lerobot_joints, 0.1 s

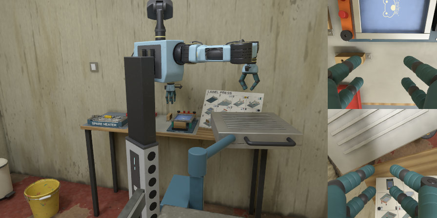R joints 88 88 -83 118 -88 94 99, 387 -385 1216, 0 0 -100, -35 94 0, 21, tips 19 -18 131, 19 18 131, -19 18 131, -19 -18 131. L joints 90 69 -122 132 -114 67 -76, 326 242 1045, 2 0 -100, -81 -59 -2, 59, tips 18 38 131, 19 -38 131, -19 -37 131, -19 38 131. Torso joints 922. Base. Camera -789 -1119 1426, 59 77 -25, 79 -61 -2
{"right_j1.pos": 88.2, "right_j2.pos": 88.4, "right_j3.pos": -83.2, "right_j4.pos": 117.5, "right_j5.pos": -87.6, "right_j6.pos": 94.2, "right_j7.pos": 98.8, "right_grip.pos": 18, "right_thumb_x.pos": 18.5, "right_thumb_y.pos": -18.3, "right_thumb_z.pos": 130.8, "right_index_x.pos": 18.6, "right_index_y.pos": 18.4, "right_index_z.pos": 130.8, "right_middle_x.pos": -18.6, "right_middle_y.pos": 18.3, "right_middle_z.pos": 131.2, "right_ring_x.pos": -18.6, "right_ring_y.pos": -17.8, "right_ring_z.pos": 130.7, "left_j1.pos": 90.4, "left_j2.pos": 69.3, "left_j3.pos": -122.3, "left_j4.pos": 132.0, "left_j5.pos": -113.7, "left_j6.pos": 66.6, "left_j7.pos": -76.2, "left_grip.pos": 53, "left_thumb_x.pos": 18.5, "left_thumb_y.pos": 37.8, "left_thumb_z.pos": 131.2, "left_index_x.pos": 18.6, "left_index_y.pos": -37.5, "left_index_z.pos": 130.9, "left_middle_x.pos": -18.6, "left_middle_y.pos": -37.5, "left_middle_z.pos": 131.0, "left_ring_x.pos": -18.6, "left_ring_y.pos": 37.9, "left_ring_z.pos": 131.0, "t1.pos": 921.7, "forward.pos": 0.0, "left.pos": 0.0, "turn_left.pos": 0.0}

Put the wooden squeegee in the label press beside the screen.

{"right_j1.pos": 88.2, "right_j2.pos": 88.3, "right_j3.pos": -83.3, "right_j4.pos": 117.4, "right_j5.pos": -87.6, "right_j6.pos": 94.3, "right_j7.pos": 98.8, "right_grip.pos": 18, "right_thumb_x.pos": 18.2, "right_thumb_y.pos": -17.8, "right_thumb_z.pos": 130.9, "right_index_x.pos": 18.6, "right_index_y.pos": 18.5, "right_index_z.pos": 130.7, "right_middle_x.pos": -18.6, "right_middle_y.pos": 18.3, "right_middle_z.pos": 131.2, "right_ring_x.pos": -18.6, "right_ring_y.pos": -17.2, "right_ring_z.pos": 130.9, "left_j1.pos": 91.7, "left_j2.pos": 72.2, "left_j3.pos": -121.7, "left_j4.pos": 130.5, "left_j5.pos": -110.5, "left_j6.pos": 67.1, "left_j7.pos": -81.6, "left_grip.pos": 54, "left_thumb_x.pos": 18.5, "left_thumb_y.pos": 38.3, "left_thumb_z.pos": 130.9, "left_index_x.pos": 18.6, "left_index_y.pos": -38.3, "left_index_z.pos": 130.7, "left_middle_x.pos": -18.6, "left_middle_y.pos": -38.2, "left_middle_z.pos": 130.8, "left_ring_x.pos": -18.6, "left_ring_y.pos": 38.0, "left_ring_z.pos": 130.9, "t1.pos": 921.7, "forward.pos": 0.1, "left.pos": -0.1, "turn_left.pos": 0.0}
